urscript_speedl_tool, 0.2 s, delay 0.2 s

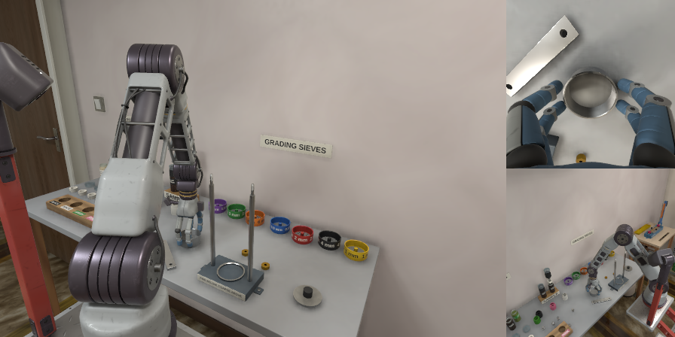R -211 566 907, 0 100 0, 16 1 99, 81, tips 18 -49 147, 18 48 147, -18 49 147, -18 -48 147. Base. Camera 599, 1 32 95, 100 -3 0

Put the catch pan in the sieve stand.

speedl(in_tool([0.000, 0.000, 0.003, 0.00, 0.00, 0.00]), a=5)
rq_move(101)
set_thumb([0.000, 0.025, 0.000])
set_index([0.000, -0.014, 0.000])
set_middle([0.000, -0.017, -0.001])
set_ring([0.000, 0.019, 0.001])
set_base([0.000, 0.000, 0.00])
